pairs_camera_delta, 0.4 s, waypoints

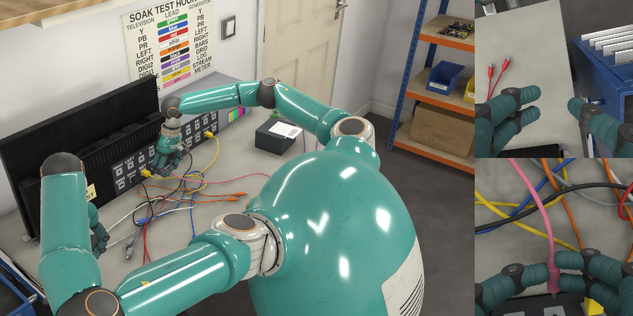R -230 50 1497, -15 86 49, -58 32 -75, 4, tips 0 -12 129, 12 8 130, -12 10 131. L -323 202 957, -7 75 66, -80 35 -48, 26, tips 0 22 146, 12 -21 147, -12 -21 147. Base. Camera 1785, 1 -82 -57

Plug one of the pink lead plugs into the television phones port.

R: position x=-18 y=-5 z=+11 rotation rx=+1.3 ry=+0.3 rz=+2.5 grip=-4 thumb thumb_x=+0 thumb_y=+11 thumb_z=-7 index index_x=+0 index_y=-10 index_z=-6 middle middle_x=+0 middle_y=-11 middle_z=-5 | L: position x=+0 y=+0 z=+0 grip=-1 thumb thumb_x=+0 thumb_y=+0 thumb_z=+0 index index_x=+0 index_y=+0 index_z=+0 middle middle_x=+0 middle_y=+0 middle_z=+0 | base forward=+0 left=+0 turn_left=+0.0
